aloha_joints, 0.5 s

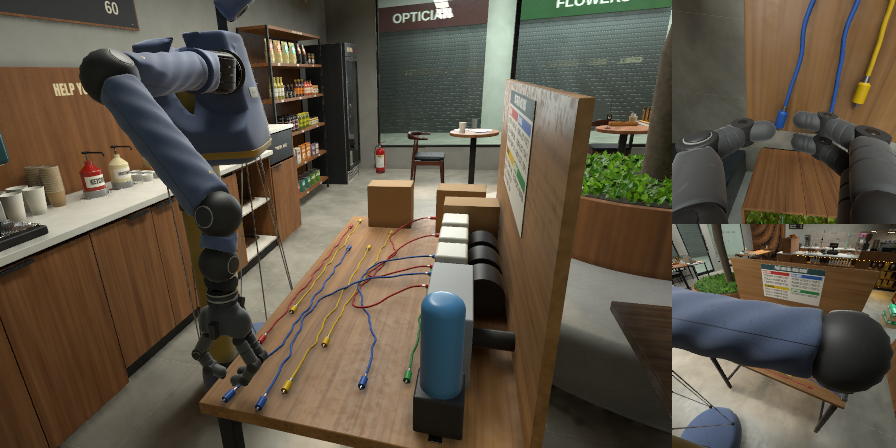R joints 80 99 -122 74 -50 8 81, 261 -1042 48, -4 -6 -100, 97 -22 -2, 19, tips 0 -22 158, 15 20 160, -15 20 160. Torso joints 916. Base. Camera 543 -1743 637, -5 94 -34, 100 4 -5
[1.403, 1.730, -2.133, 1.285, -0.876, 0.139, 1.420, 0.12, 0.000, -0.022, 0.158, 0.015, 0.020, 0.160, -0.015, 0.020, 0.160, 0.916, 0.000, 0.000, 0.000]

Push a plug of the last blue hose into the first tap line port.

[1.399, 1.723, -2.145, 1.282, -0.857, 0.143, 1.427, 0.13, 0.000, -0.022, 0.158, 0.015, 0.020, 0.160, -0.015, 0.020, 0.160, 0.916, 0.000, 0.000, 0.000]
